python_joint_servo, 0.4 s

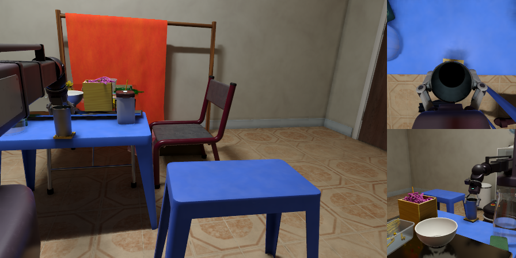R joints -93 137 177 0 -63 0, 10 883 93, -2 46 -89, 100 5 0, 60. Torso joints 221. Camera 254 -169 347, 24 93 -29, 97 -24 5
arm.servo_j([-1.616, 0.137, 0.177, 0.002, -1.094, -0.006])
arm.gripper.move(0.060)
torso.move(0.221)

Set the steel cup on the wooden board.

arm.gripper.move(0.070)
torso.move(0.219)
